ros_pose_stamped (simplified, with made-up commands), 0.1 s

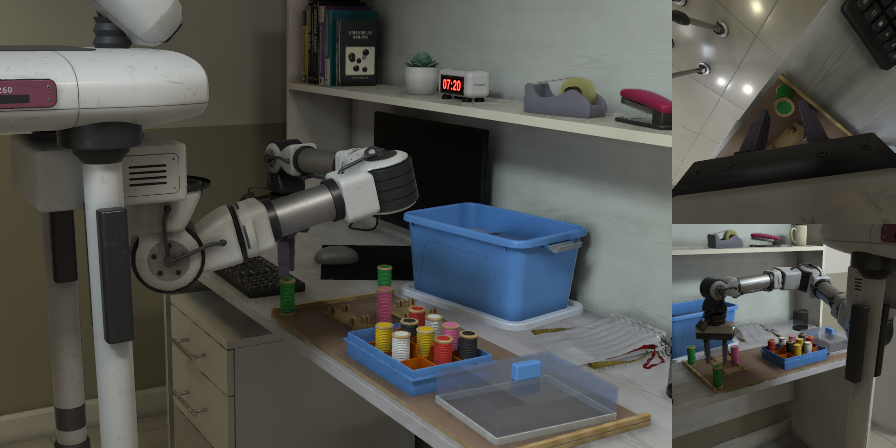R 581 301 105, 1 0 -100, 61 80 1, 41. Base. Camera -170 -1272 579, 47 86 -22, 88 -48 1
pose: {position: {x: 0.5812, y: 0.3009, z: 0.1049}, orientation: {x: 0.320, y: 0.947, z: 0.002, w: 0.003}}
gripper: {position: 0.0410}
base: {forward: 0.0000, left: 0.0000, turn_left: 0.000}

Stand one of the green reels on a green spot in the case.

pose: {position: {x: 0.5822, y: 0.3008, z: 0.0999}, orientation: {x: 0.320, y: 0.947, z: 0.002, w: 0.003}}
